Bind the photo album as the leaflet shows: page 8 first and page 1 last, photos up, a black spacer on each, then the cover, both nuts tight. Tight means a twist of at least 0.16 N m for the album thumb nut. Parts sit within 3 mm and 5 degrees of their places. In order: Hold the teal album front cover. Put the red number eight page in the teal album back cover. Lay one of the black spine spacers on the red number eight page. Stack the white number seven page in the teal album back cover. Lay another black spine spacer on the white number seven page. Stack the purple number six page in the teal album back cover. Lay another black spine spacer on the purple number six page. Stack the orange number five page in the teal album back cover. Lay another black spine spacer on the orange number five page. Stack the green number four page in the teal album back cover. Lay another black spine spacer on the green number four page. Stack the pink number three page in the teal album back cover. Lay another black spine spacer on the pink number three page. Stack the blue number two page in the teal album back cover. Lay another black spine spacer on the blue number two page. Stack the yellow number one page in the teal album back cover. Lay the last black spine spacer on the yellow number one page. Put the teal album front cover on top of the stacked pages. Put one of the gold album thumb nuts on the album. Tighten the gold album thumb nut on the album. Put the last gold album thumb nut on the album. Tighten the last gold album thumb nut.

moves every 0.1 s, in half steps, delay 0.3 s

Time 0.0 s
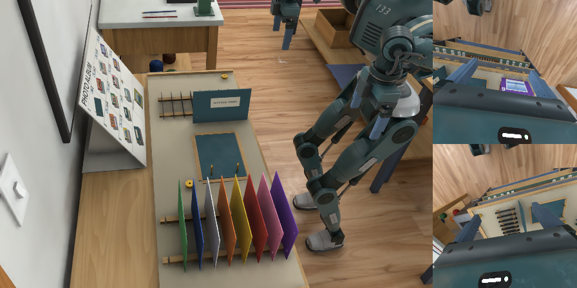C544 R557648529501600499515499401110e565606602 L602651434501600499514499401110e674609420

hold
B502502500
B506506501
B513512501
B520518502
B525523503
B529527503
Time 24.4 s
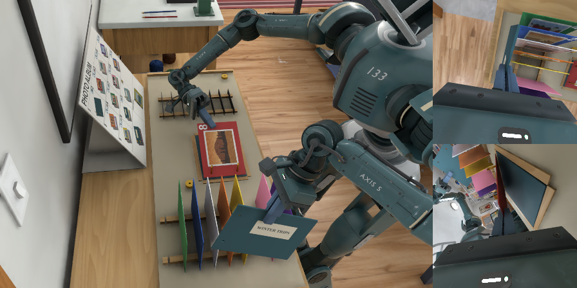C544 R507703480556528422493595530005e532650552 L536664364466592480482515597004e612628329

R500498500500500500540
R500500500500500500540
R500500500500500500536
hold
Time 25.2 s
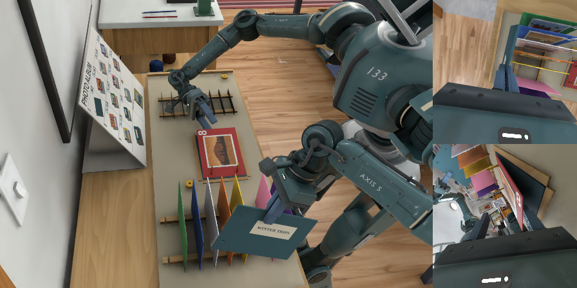C544 R507703479557528422493595530077e532650552 L536664364466592480482515597004e612628329

R498496512
R495490524500500500460
R493478535500500500460
R494466544500498502460
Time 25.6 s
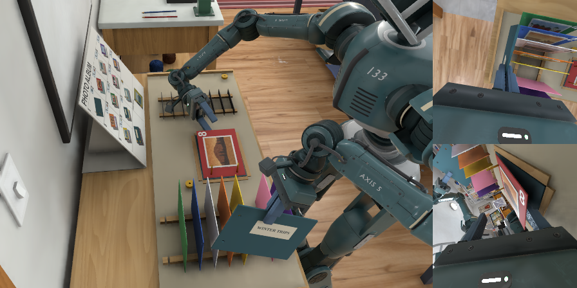C544 R507703481557528423493595530082e533650553 L536664364466592480482515597004e612628329

R500460544503492508460
R506460543506484517460e511458526
R516476545510476530465e511456526
R522496547513468538500e515464526
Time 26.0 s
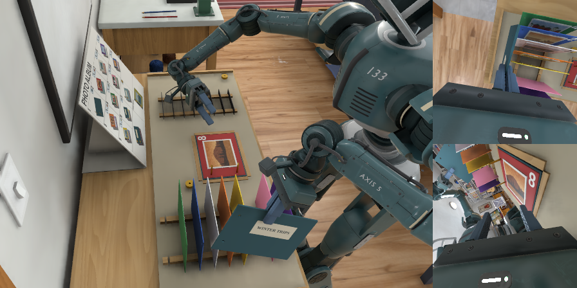C544 R506696489558531424490595530053e535645558 L536664364466592480482515597004e612628329

R523508552514464542500e517466526 Le502492500
R523512554514462544500
R523512554514462546500
R523514554516460547500
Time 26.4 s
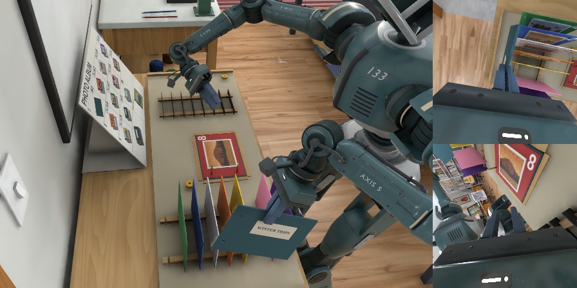C544 R510694500561553441458584533018e538637564 L536664364466592480482515597004e612627329

R519512553516462547500
R519510553516462547500
R519510553516460547500
R517510553516460547500
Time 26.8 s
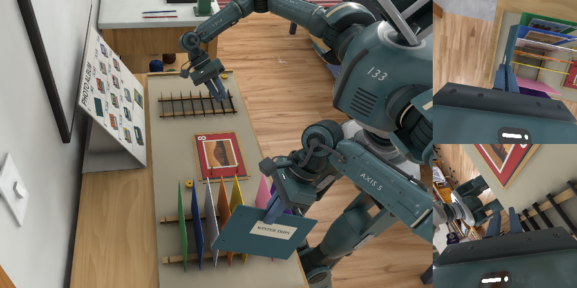C544 R515697511550579466423559524018e545631572 L536664364466592480482515597004e612626329

R515508551514462544500
R516508549514462544500
R512514544515466540500
R509520538512472534500
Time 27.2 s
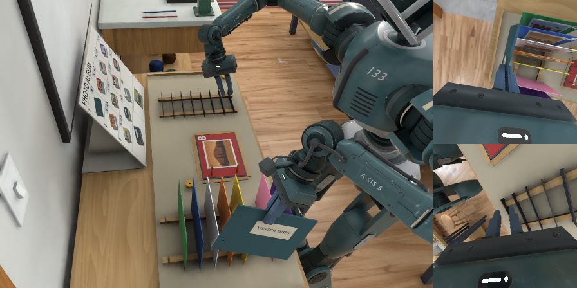C544 R519699523525596488403526502018e557630581 L536664364466592480482515597004e612626329

R507526523507484521500
R503526508503492510500
R502518502
hold
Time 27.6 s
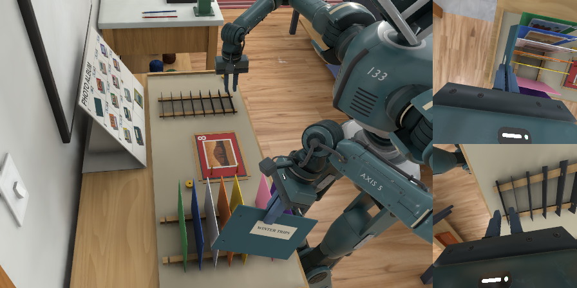C544 R522703531501600499401501483018e568632587 L536664364466592480482515597004e612626329

hold
hold
hold
R502512502
R504524503
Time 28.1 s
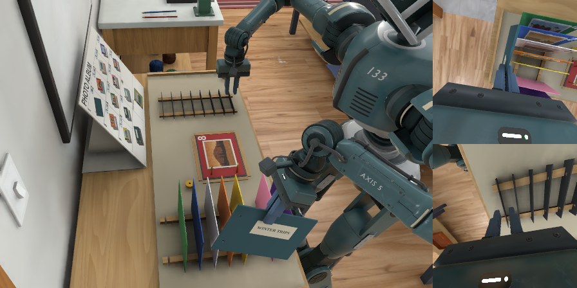C544 R522706531500600500402500482018e568633587 L536664364466592480482515597004e612626329

R506534503
R506538503
R504532503
R500518500
